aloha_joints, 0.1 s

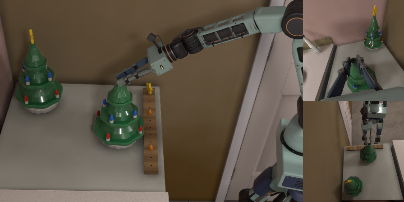R joints 0 18 -11 108 -88 -25 75, 693 -2 289, 80 25 -55, 30 -95 0, 21. Torso joints 419. Camera 434 1155 1269, 9 -73 -67, -98 -18 6
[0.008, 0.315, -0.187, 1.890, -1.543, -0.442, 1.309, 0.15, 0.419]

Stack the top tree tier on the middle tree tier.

[0.005, 0.316, -0.185, 1.895, -1.523, -0.432, 1.295, 0.00, 0.419]
